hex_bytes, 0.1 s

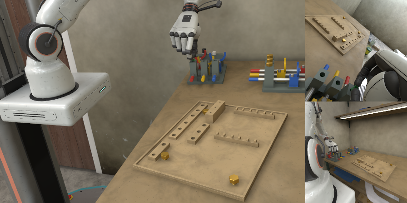R 106 438 1294, -4 100 -6, -37 -7 -92, 0, tips 25 51 154, 26 79 156, 9 64 89, -14 61 80, -31 59 72. Base. Camera 541, -6 42 90, 99 13 0

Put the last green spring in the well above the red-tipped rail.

7F680A8197F97FC7FFFFF800800800800800800800800800800800800800800800800800800
